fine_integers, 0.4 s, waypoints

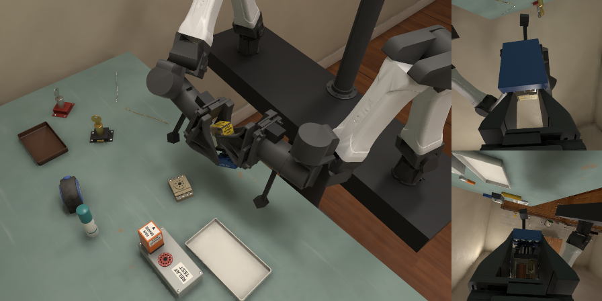R 418 48 125, -14 94 -31, -97 -19 -14, 42. L 410 48 179, 20 -98 4, 96 21 17, 34. Camera 746 462 757, -41 -51 -76, -80 60 4
41847,4837,12539,-16318,12094,10443,4245,40975,4839,17928,11141,11550,-9476,3433

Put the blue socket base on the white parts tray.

41834,4820,12517,-16317,12095,10443,3245,41004,4985,17686,11085,11639,-9498,2433
